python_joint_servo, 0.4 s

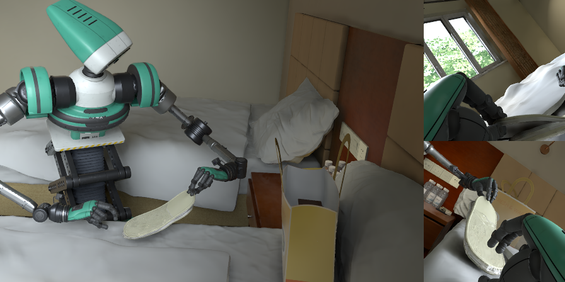R joints 47 60 -78 106 -152 -30 -164, 429 -41 40, 28 72 -64, 34 54 77, 40, tips 15 19 124, 24 74 125, 6 74 125, -10 40 66, -21 39 59. L joints 36 46 -14 81 136 -76 -93, 544 216 154, 14 -76 -63, -12 62 -77, 0, tips 15 -35 124, 23 -47 124, 6 -46 125, -10 -43 56, -22 -42 51. Torso joints 68. Camera 1709 -420 819, -81 49 -34, 50 86 5
right.servo_j([0.815, 1.040, -1.367, 1.851, -2.652, -0.531, -2.859])
right.gripper.move(0.040)
right.move_thumb(0.015, 0.019, 0.124)
right.move_index(0.024, 0.074, 0.125)
right.move_middle(0.006, 0.074, 0.125)
right.move_ring(-0.010, 0.040, 0.066)
right.move_little(-0.021, 0.039, 0.059)
left.servo_j([0.620, 0.809, -0.244, 1.415, 2.377, -1.334, -1.621])
left.gripper.move(0.000)
left.move_thumb(0.015, -0.035, 0.124)
left.move_index(0.023, -0.047, 0.124)
left.move_middle(0.006, -0.046, 0.125)
left.move_ring(-0.010, -0.043, 0.056)
left.move_little(-0.022, -0.042, 0.051)
torso.move(0.068)

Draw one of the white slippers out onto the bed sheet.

right.move_thumb(0.015, 0.020, 0.124)
right.move_little(-0.021, 0.039, 0.060)
left.servo_j([0.624, 0.831, -0.222, 1.473, 2.379, -1.317, -1.569])
left.move_thumb(0.020, -0.074, 0.103)
left.move_index(0.017, -0.028, 0.114)
left.move_middle(0.003, -0.027, 0.112)
left.move_ring(-0.010, -0.042, 0.056)
left.move_little(-0.021, -0.042, 0.051)
